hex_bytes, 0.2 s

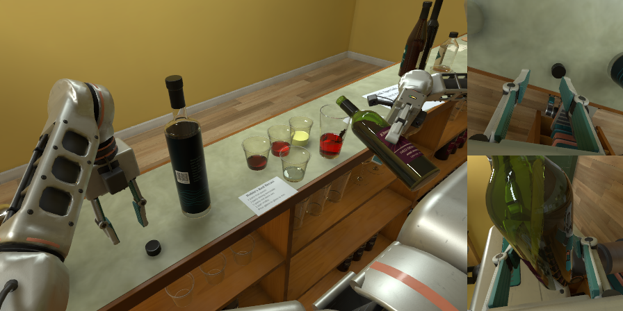R 341 430 600, -58 21 -79, -6 95 30, 72. L -241 463 415, 1 100 -1, 74 0 68, 52. Camera 568, -3 59 81, 100 5 0

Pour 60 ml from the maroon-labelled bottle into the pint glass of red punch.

80080080080080080091E800800800800800800A40
